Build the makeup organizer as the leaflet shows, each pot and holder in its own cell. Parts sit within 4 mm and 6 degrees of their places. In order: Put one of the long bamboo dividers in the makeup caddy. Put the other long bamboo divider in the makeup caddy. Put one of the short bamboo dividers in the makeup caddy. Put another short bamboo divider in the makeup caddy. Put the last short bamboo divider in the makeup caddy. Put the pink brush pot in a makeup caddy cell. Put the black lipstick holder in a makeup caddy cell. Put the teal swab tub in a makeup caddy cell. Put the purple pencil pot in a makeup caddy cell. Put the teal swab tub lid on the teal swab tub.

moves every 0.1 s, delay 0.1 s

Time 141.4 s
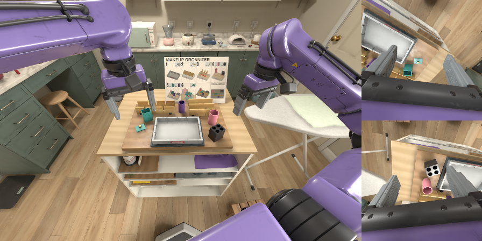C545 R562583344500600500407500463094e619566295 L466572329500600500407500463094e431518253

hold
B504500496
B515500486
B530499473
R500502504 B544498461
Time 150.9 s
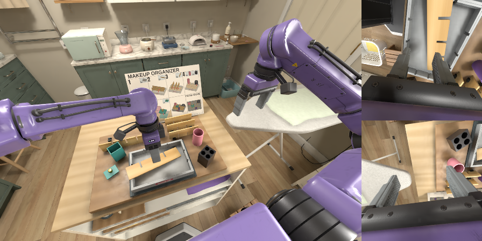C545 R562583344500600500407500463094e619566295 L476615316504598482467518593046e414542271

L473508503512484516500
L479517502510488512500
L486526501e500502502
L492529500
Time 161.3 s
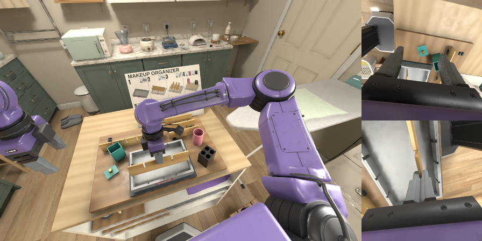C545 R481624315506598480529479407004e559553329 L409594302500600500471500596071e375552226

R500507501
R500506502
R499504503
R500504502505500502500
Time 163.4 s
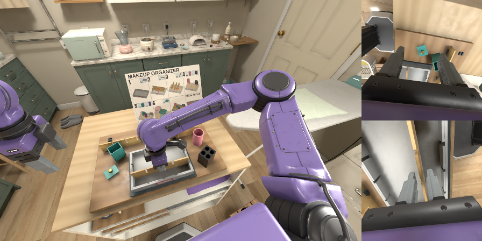C545 R481632314500600500530500404022e560554329 L409595303500600500471500596062e375552226

R507456509500502500500 L521521535500500500492
R512456518499515500500e522480488 L526526544
R518463525499530500500e525482487 L529529550501500500492
R522475530499546500500e525484487 L531531553
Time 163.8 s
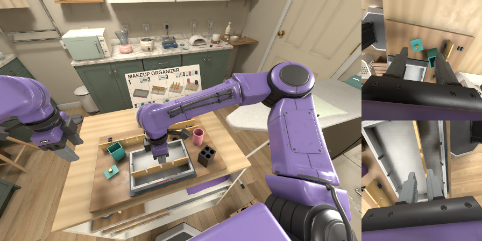C545 R483619318500600500522500402022e564548326 L416601314500600499471501596046e378552237

R524484532500555500503e523484486 L531532554501500500492
R524491533500560499500e520484486 L531532554
R524495534500562499500e517485486 L531532553501500500493
R524497535500562500500e515487487 L529530550
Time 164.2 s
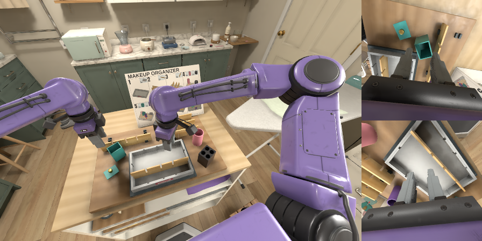C545 R491614328500600500463500407025e572542321 L425611331500600499471501596031e386554255

R524498534500562500500e513488487 L527527545
R525498534500562500500e511488488 L521521536
R525498534500563499500e508488488 L516515526
R524497534500563499500e505487488 L508508515
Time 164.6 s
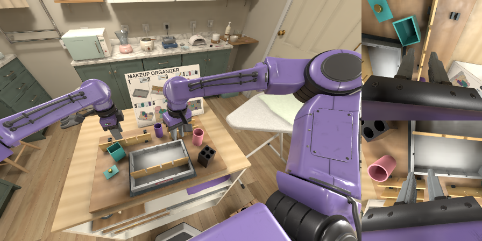C545 R498613338500600499416499446025e577538317 L433619344500600499471501596031e397559268

R524497534500563499503e502487489
R524497534500562499500e500487489
R524498534501562500500e498488490 L501500500
R525498534501562500500e496488491
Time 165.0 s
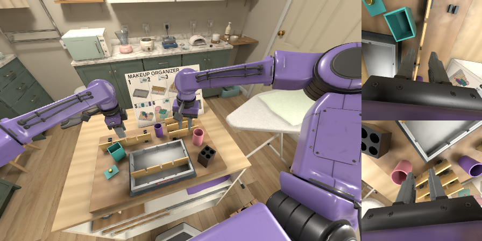C545 R507613350500600499403500523028e578534313 L435621348500600500471500596031e400561272

R524498534501562500500e493488492
R523498532500559499500e491489493
R521498529500554500500e489491495
R517498523500543500500e491493496
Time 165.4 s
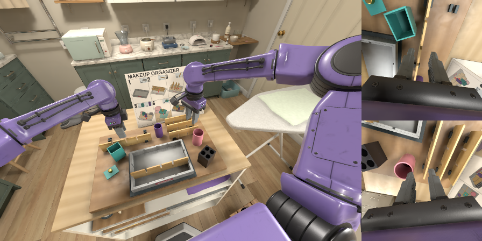C545 R514612361500600499439500579028e576531311 L435621347500600500471500596031e400561272

R512499517500531500500e493495498
R507499509500517500500
hold
hold
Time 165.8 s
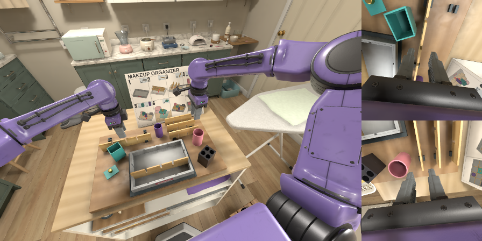C545 R518612366499600499469501595028e574529310 L435621347500600500471500596031e400561272

hold
R500500500 L500507500
L500515500
L500527499
